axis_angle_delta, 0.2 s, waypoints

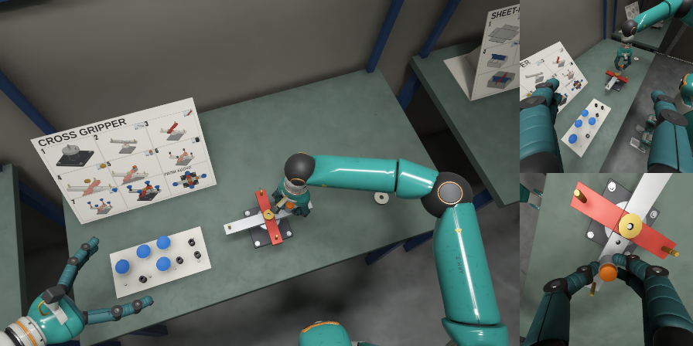R 505 -62 107, -2 2 -100, 85 52 -1, 16, tips 0 -17 145, 12 16 147, -12 17 146. L 387 339 403, 45 -75 -48, -86 -51 -2, 126, tips 0 75 145, 12 -74 147, -12 -74 147. Base. Camera 198 133 1108, 39 -13 -91, -30 -95 1

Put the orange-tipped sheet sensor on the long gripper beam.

right position: 0.0 -0.1 -0.3; gripper: 0.1; thumb: 0.0 1.6 -0.7; index: 0.0 -1.2 -0.5; middle: 0.0 -1.1 -0.3
left position: 0.0 0.0 0.0
base: 0.0 0.0 0.0
